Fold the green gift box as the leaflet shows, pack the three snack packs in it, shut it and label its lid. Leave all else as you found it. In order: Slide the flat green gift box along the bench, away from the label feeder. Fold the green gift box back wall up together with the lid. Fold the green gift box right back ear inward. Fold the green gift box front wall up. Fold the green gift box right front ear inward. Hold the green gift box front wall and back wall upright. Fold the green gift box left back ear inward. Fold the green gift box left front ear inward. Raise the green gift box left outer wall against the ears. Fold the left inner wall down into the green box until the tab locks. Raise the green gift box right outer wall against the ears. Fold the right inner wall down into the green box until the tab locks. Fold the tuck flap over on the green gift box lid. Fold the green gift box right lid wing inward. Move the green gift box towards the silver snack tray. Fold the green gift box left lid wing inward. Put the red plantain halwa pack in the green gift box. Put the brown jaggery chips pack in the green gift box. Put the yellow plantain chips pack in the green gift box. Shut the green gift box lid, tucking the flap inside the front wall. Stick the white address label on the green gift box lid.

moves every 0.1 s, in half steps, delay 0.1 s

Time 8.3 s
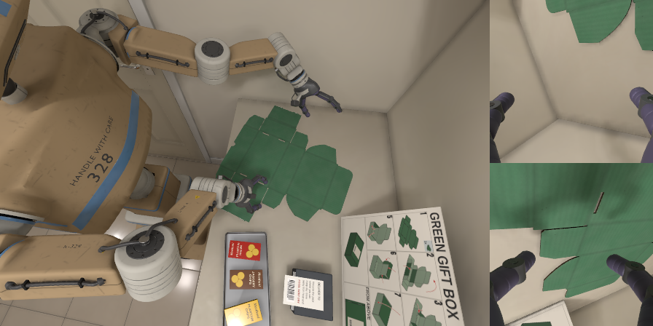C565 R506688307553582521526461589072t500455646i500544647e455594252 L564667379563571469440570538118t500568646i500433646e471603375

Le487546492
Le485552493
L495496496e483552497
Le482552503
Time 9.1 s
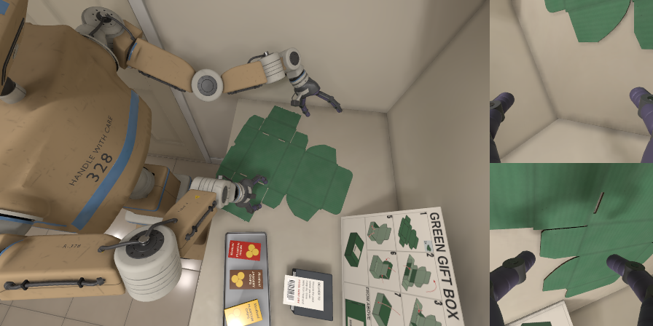C565 R506688307553582520526461589072t500455646i500544647e455594252 L564667379562572469440569539118t500568646i500433646e464622373

Le489530530
Le493524535
Le496520540
Le499512543
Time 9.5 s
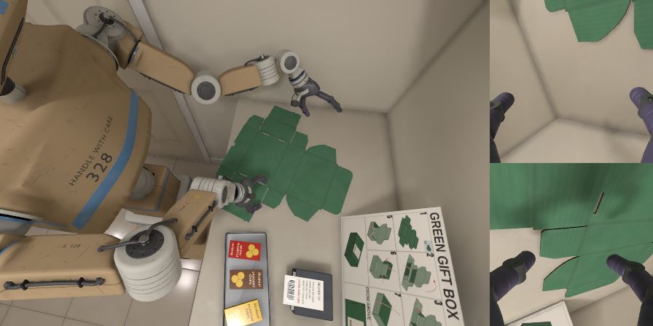C565 R506688307553582520526461589072t500455646i500544647e455594252 L564667379562572470440569539118t500568646i500433646e461630378

hold
hold
hold
L488506494510512493500t500499500i500501500
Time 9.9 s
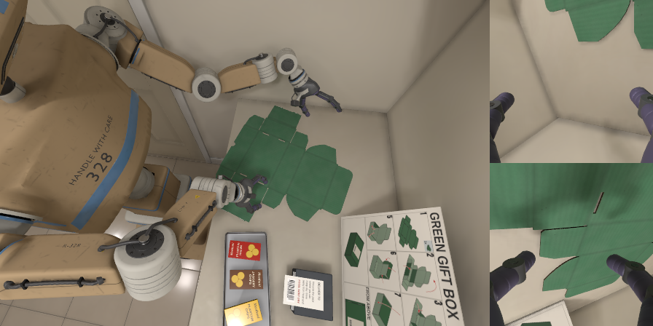C565 R506688307553582520526461589072t500455646i500544647e455594252 L564667380563572469440570539118t500568646i500433646e460632383

L480516492521522488500
L474522491527526486500t500499500
L474522491527526486500t500499500i500502500
L476522490527526486500t500495501i500508502
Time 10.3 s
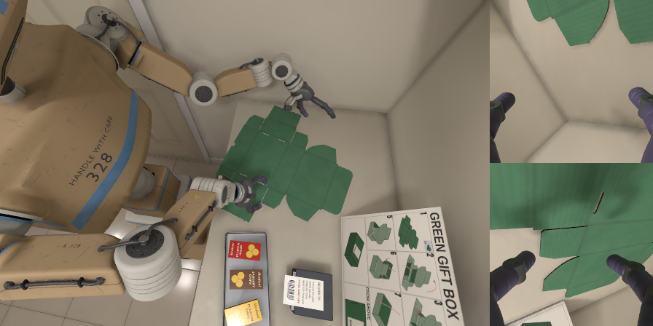C565 R506688307553582520526461589072t500455646i500544647e455594252 L560671378564571470453567558116t500567646i500434647e457637383

L476522490527526486500t500499500i500501500
L476522490527528486500
L477520492526526484500i500499500
L475522493526526484500t500496501i500506501
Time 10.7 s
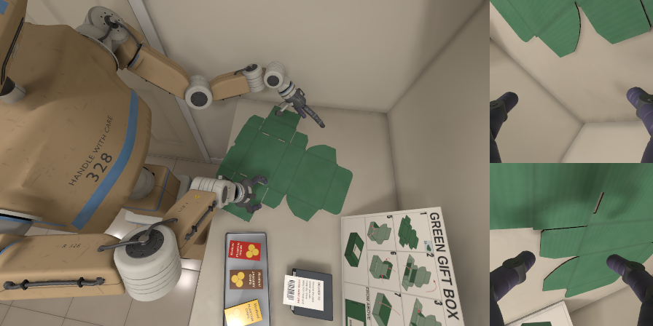C565 R506688307553582520526461589072t500455646i500544647e455594252 L556676377566570472472557577112t500565646i500436647e452643385

L475522493527526486500t500499500i500500499
L476522490527526486500t500494501i500508501
L476520490525526487500t500501500i500499500
L477522492525526487500t500501499i500498499
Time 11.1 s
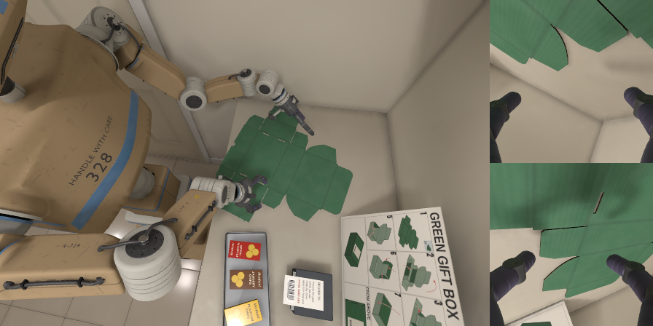C565 R506688307553582520526461589072t500455646i500544647e455594252 L551682375568568472494543590103t500561647i500441647e446648388

L477522492527526486500t500502499i500498499
L476522490527526486500t500499499i500499499
L474522491527528486500t500498500i500501500
L475520493526526484500i500499500
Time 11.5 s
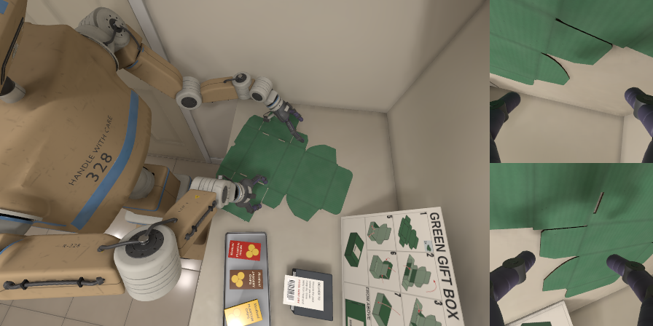C565 R506688307553582520526461589072t500455646i500544647e455594252 L547687374569567473513526596107t500563646i500439647e441652392

L478520493524524485500i500499500
L487512495516516491500i500499500
Li500501500
hold
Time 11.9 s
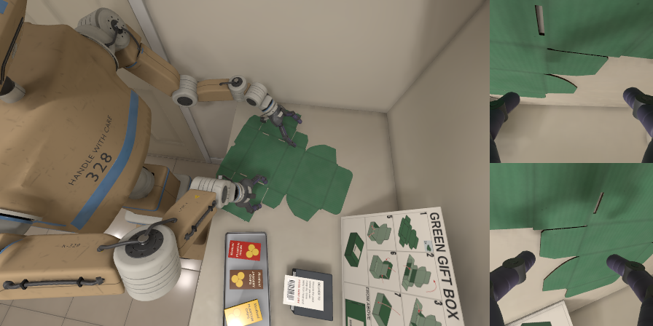C565 R506688307553582520526461589072t500455646i500544647e455594252 L544691373570565472531508595106t500561646i500439647e436654397

hold
L496496498
hold
R499510496e499520498 L500510497
R504534492e496548491 L505532494
R504544492 L505540494
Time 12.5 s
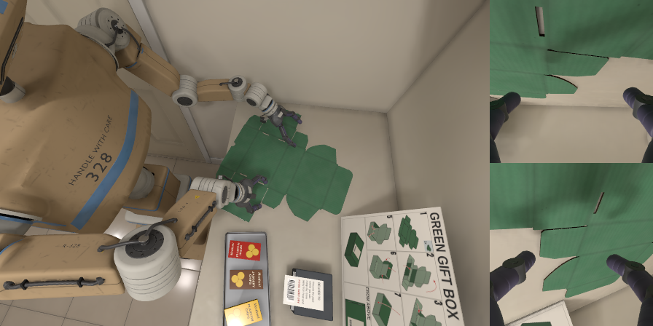C565 R507689307553582520526461589072t500455646i500544647e455595251 L544692372570565472530508595105t500561646i500440647e436654397

R499532496 L499530496
R491514501 L490514503
R482504506 L481504508
R474502509500496500500 L469498512500498500500
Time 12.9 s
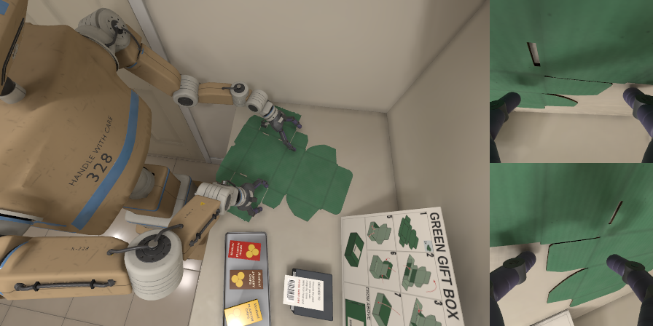C565 R507696306553582520526462589072t500456646i500544647e454602251 L544699372570565472530508595105t500561646i500440647e437654397

R471500508501490502500 L451496518501494502500
R469500505502486503500t500498500 L436496521501492504500
R466500504503486505500t500497500 L432496522501490504500
R467500506503486505500 L433498520501488504500
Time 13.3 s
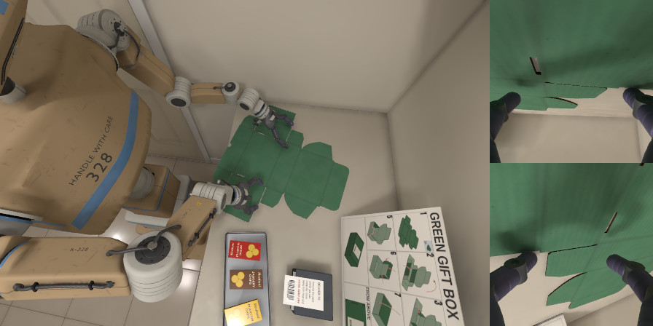C565 R502696308552583523520462590070t500457646i500544647e454602250 L535699376570566475527508596105t500561646i500440647e427658399

R466500507503486505500e498506480 L432498522500488503500
R467500509503486505500t500496501e497512478 L433498520500488503500t500501500
R467500509503486505500e498506484 L433498520501488504500
R467500509502486506500e499500488 L431498520499490506500
